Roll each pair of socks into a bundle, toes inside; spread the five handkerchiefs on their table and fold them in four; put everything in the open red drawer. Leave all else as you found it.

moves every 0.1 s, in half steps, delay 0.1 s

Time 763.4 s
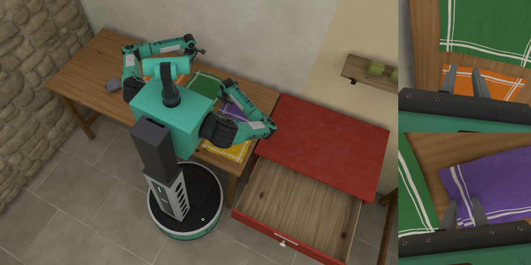C559 R532899542500600501586501448027e581845462 L473874610501600501454501411028e388809572

R510504493499500498494
R510504493
R508504494500500500494
R507504492
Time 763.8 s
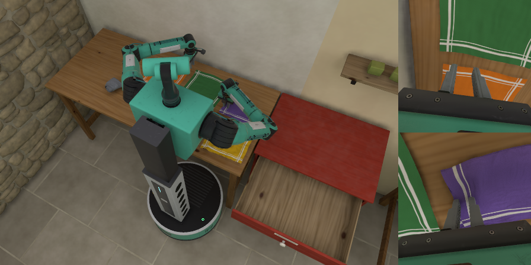C559 R533899542500600501586500448016e581845461 L473874610501600501454501411028e388809572

R509504491499500498496
R507504492
R508504494498500501495
R508504494
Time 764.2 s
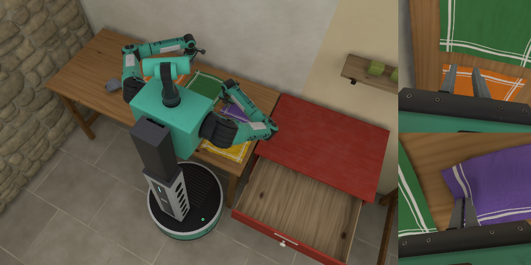C559 R534899541500600501586500448004e582845460 L473874610501600501454501411028e388809572

R507504492
hold
hold
hold
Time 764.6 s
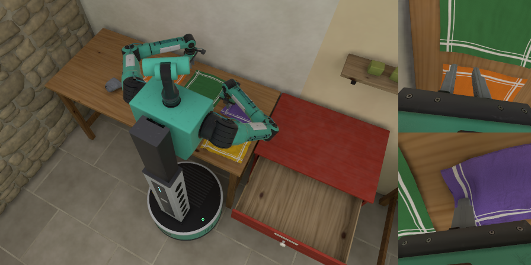C559 R535899540499600500586501449000e583845459 L473874610501600501454501411028e388809572

R503492496
R503480496499500498518
R506480495
R507490492500500500526
R509498491
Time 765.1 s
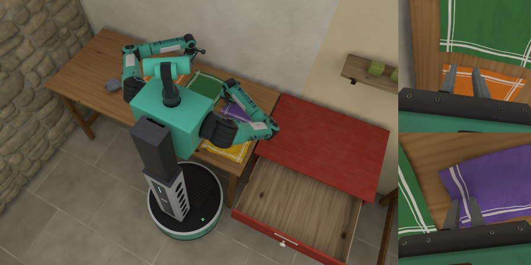C559 R536897540500600500586500449018e584844459 L474874610500600500454501411028e388809572

R510500493500500500518
R510498493
R510498493
R506506495
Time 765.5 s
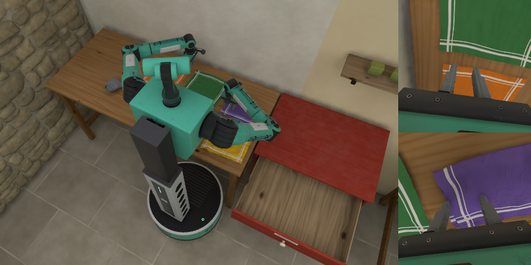C559 R538896538500600500586500449054e585844458 L474874610500600501454501411028e388809572

R503512496
R501516497
R501514497500500500495
R501508497
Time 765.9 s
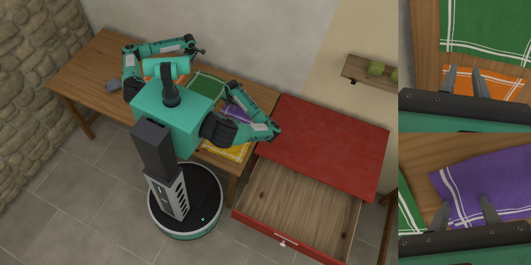C559 R539899538500600500586500448054e585845457 L474874610500600501454501411028e388809572

R504506495500500500493
R507506492
R507506492500500500496
R507506492
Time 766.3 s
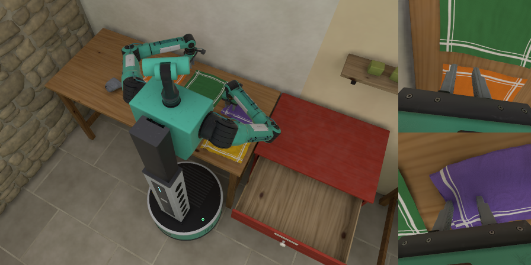C559 R539899538500600501586501449042e585845456 L473874610501600501454501411028e388809572

R507506492499500498494
R508506494
R508506494499500498496
R507506492
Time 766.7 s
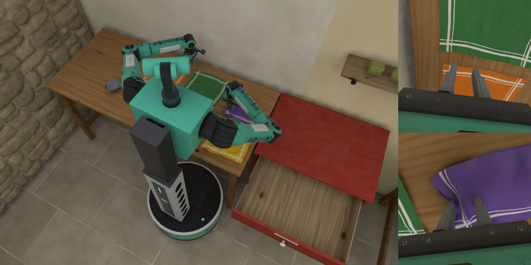C559 R540899537500600501586501449033e586844455 L473874610501600501454501411028e388809572

R505506493
R505506493
hold
hold
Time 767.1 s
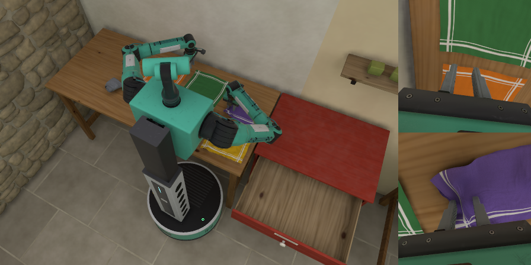C559 R541899537500600501586500449030e586844455 L473874610501600501454501411028e388809572

hold
R504506494498502501492
R505506493498502501490
R507506492499500498494
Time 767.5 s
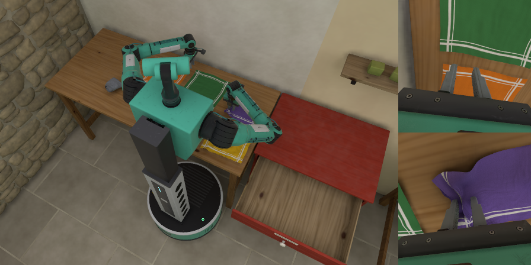C559 R542899537499600501585501448020e587844454 L473874610501600501454501411028e388809572

R507506492499500498490
R507506492
R507506492500500500497
R509506491
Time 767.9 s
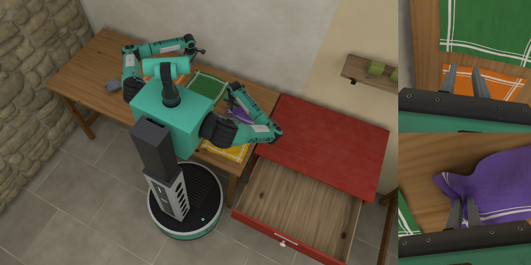C559 R542899536500600501586501448010e587844454 L473874610501600501454501411028e388809572

R509506491
R507506492
R505506493
hold
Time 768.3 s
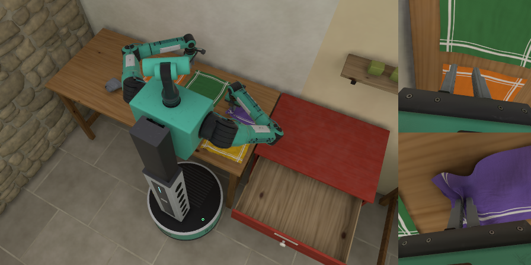C559 R544899535500600501586501448007e588844452 L473874610501600501454501411028e388809572

R504506494
hold
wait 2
R504496494501500502500
R507486492503500505500
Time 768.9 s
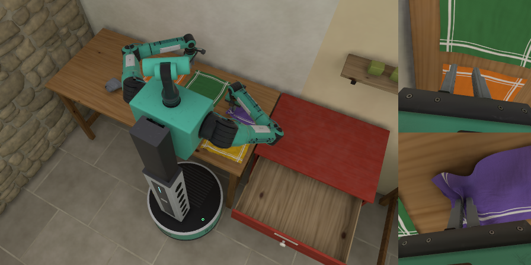C559 R544899535500600501586501448007e588844452 L473874610501600501454501411028e388809572

R508478494504500507495
R508474494505500509500e516488487
R506474495505500509500e516488487
R506474495506500508500e513490486
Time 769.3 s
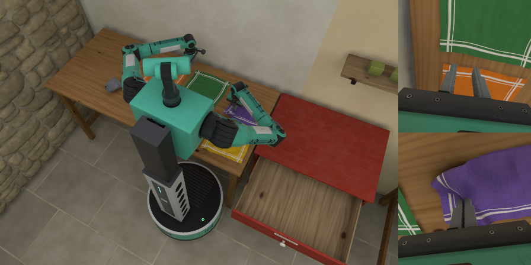C559 R545896534495600503585505448002e591842449 L474874610500600501454501411028e388809572

R506476495506500508500
R506478495504500507500
R503486496
R501494497501500502500
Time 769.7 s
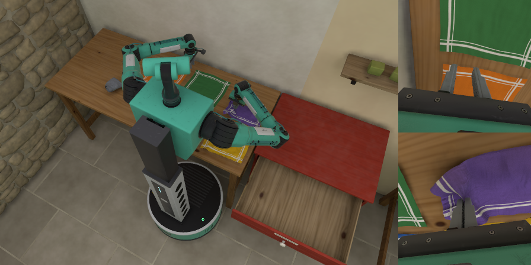C559 R547890533489599507585513449002e594841445 L474874610500600501454501411028e388809572

hold
hold
R499498498
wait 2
R494506501498500496500
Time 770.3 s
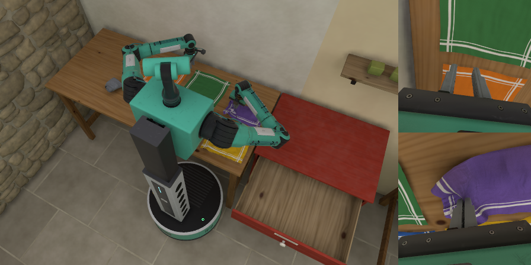C559 R547890533488599507585514449002e594841445 L474874610500600501454501411028e388809572

R491516505495500491500
R488520506495500489500
R489518505495500489500
R489516505495500489500
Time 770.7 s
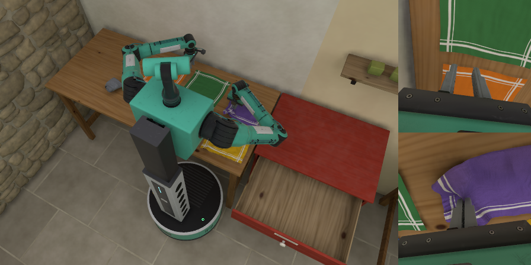C559 R545893535494600504585507448002e592841449 L474874610500600501454501411028e388809572

R488518504495500489500
R490516503496500493500
R496514500
R497514499
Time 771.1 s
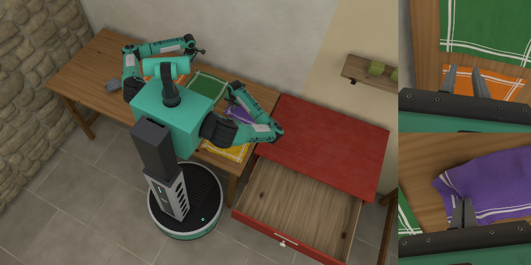C559 R543897536500600500586500448002e588843454 L474874610500600501454501411028e388809572

R497514499500500500510
R496508502500500500507
R495502503500500500504
R492502502
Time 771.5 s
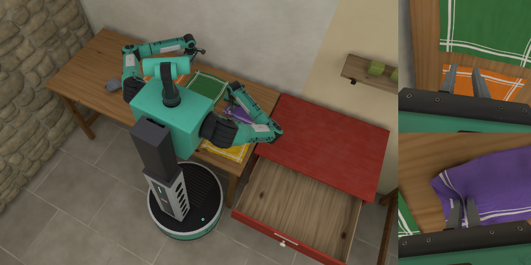C559 R542899536500600500586500448008e587844454 L474874610501600501454501411028e388809572

R492502502500500500515
R492502502
R492502502500500500508
R490502503
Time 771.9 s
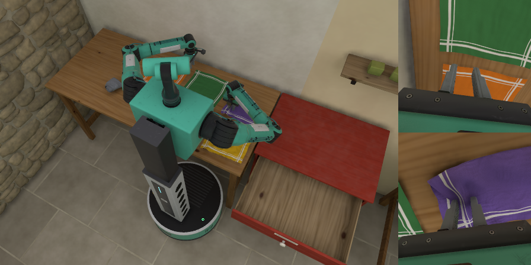C559 R541899537500600500586500448030e586844455 L474874610500600501454501411028e388809572

R490502503500500500508
R492502502
R494502501500500500508
R492502502
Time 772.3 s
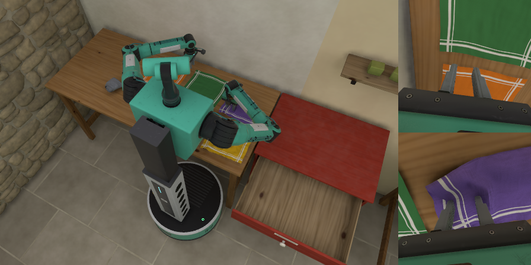C559 R539899538500600500586500448045e585844457 L474874610500600501454501411028e388809572

R492502502500500500509
R492502502
R494500501
R496488500
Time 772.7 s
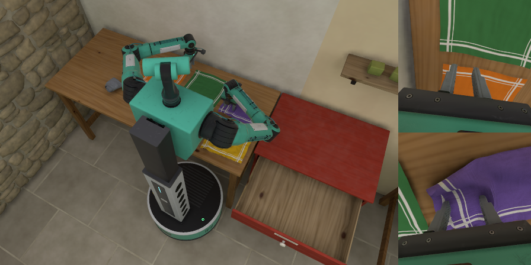C559 R538899539500600500586500448053e584845458 L474874610501600501454501411028e388809572

R499472498
R501462497
R501464497
R501478497
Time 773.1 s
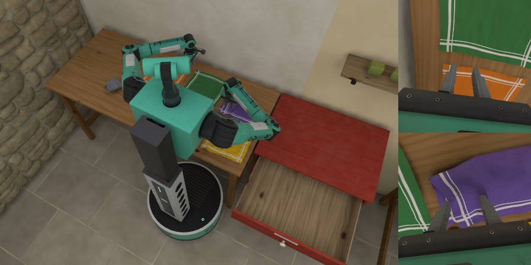C559 R537893539500600500586500448054e585843459 L474874610500600501454501411028e388809572

hold
hold
R515476490500500500497 L512494489499500498500
R533456481500500500496e531476486 L524490481498500496500e516498505
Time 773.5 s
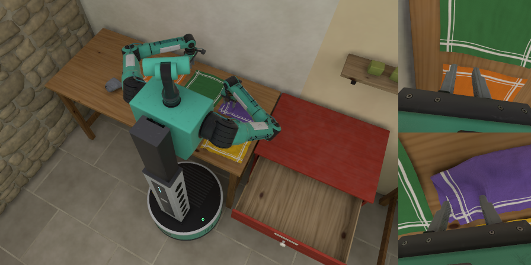C559 R537892539500600500586500448054e585843459 L474874610500600501454501411028e388809572

R542456476 L532490475498500496500e521498505
R544468475501500502500 L533490472498500496500
R544482475505500509500 L533492472498500496500
R545494475508500516500 L533494472498500496500
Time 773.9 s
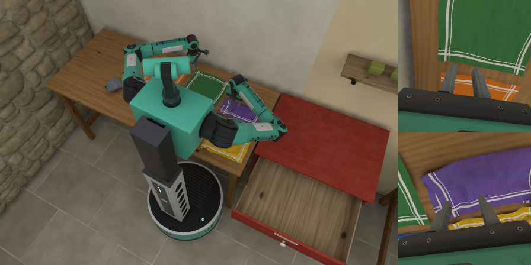C559 R545883535500600501586500448050e592838454 L480873605503600499454501411028e391809573

R551498472512500519500 L536494470498500496500
R557498471513500520496 L538494469497500495500
R561500469513500520500 L540496468
R562498468512500519500 L541498466498500496500
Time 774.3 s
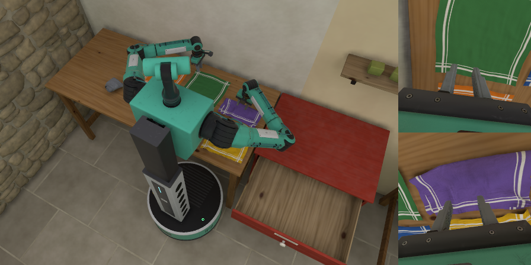C559 R558883529484598510584518449046e599837439 L489872599507600497454500411028e395811573

R562498468512500519500 L544498464497500495500
R562498468513500520500 L548498462496502493500
R562498468513500520500 L554500457496502493500e538508501
R562498468512500519497 L557500453496502493500
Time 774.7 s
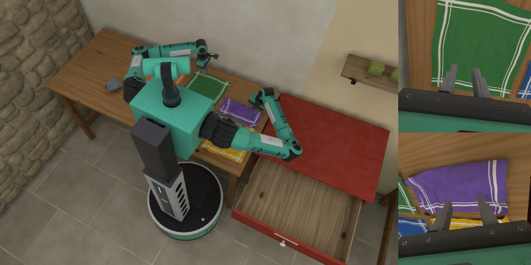C559 R572883522470594519580535452046e604833422 L499872591511599495454500411028e402813573

R559498470512500519500 L561502448496502493500
R555498472510500520500 L566504444496500493500
R548498475510502520500 L569504442496500493500
R543496478512502519500 L571504441496502493500
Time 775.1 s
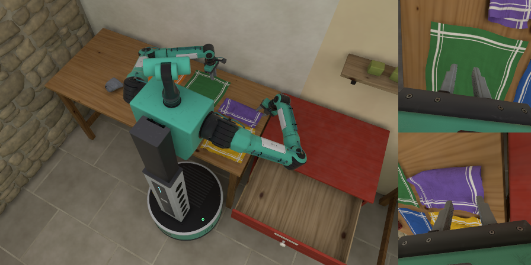C559 R584882517458587525575549455043e606830409 L512873581515599492453500412028e411816573

R536496482512500519500 L572506439496502493500
R528496485513500520497 L574506438496502493500e565514487
R518496491513500520500 L575508437496502493500e569512485
R508498494511500517500 L575506437496502493500
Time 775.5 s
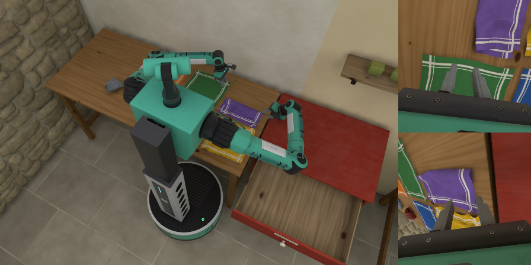C559 R593882513446577533566564460040e606829403 L529874568520597489452500412028e425820570

R501500497505500511500 L575508437495500491500
R497500499 L572508439496500493500
R496502500 L571508441496502493500
R496506500 L571510441496502493500
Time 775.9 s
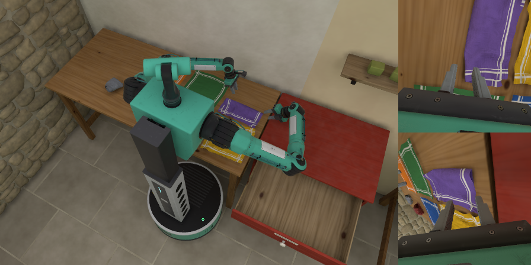C559 R594882512439570537560571463040e605831402 L546876554524596486451500413028e439823565

R496508500 L567512443496502493500
R496506500 L565510447495502491500e558508468
R496508500 L559510452495500491500
R494510501e499502507 L556510456496500493500
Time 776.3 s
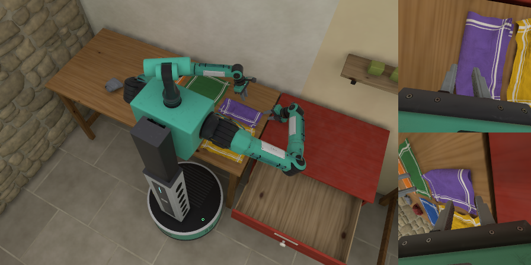C559 R594884512439570537560571463040e605832402 L563880541530594482449500414028e453826558

R492510502 L550512461496502493500
R494508501 L545512466496502493500
L537512472496500493500
L531512477496500493500
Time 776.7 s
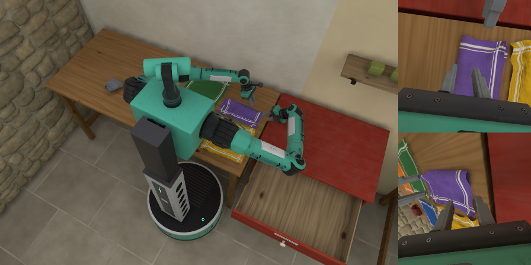C559 R593887513439570537560571463040e604832403 L575883533534592479449500414028e462828551

L526514485
L522516486
L519520488
L514524488
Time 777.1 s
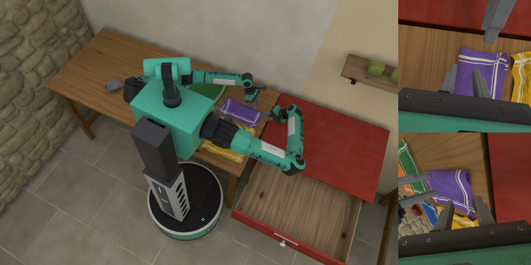C559 R593887513439570537560571463040e604832403 L580886530536591478449500414028e467830546

L510526493
L508524494
L504514498
hold
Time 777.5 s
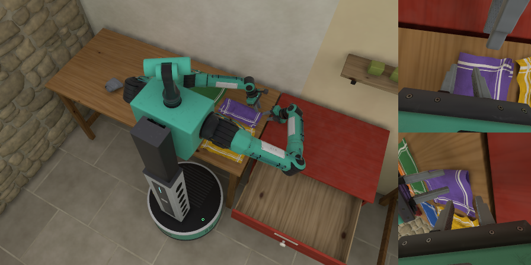C559 R593887513439570537560571463040e604832403 L584893528536591478449500414028e471831542

hold
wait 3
R496498500 L496496500
hold
hold
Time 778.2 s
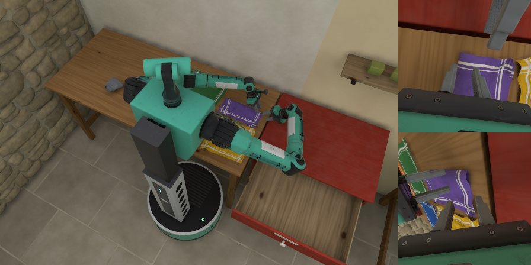C559 R593887513439570537560571463040e604832403 L583893528536591478449500414028e471832541

hold
L497508499500500500503
L497518499
L499522498
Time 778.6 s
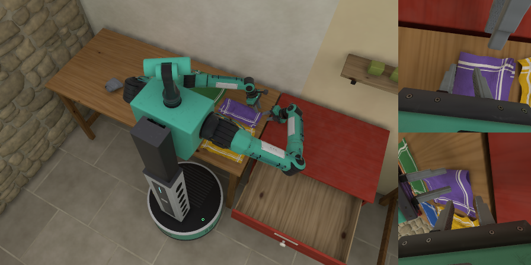C559 R593887513439570537560571463040e604832403 L583893528536591478449500414031e471832541

L500522500
L500522500
L498520501501500497496
L497510499
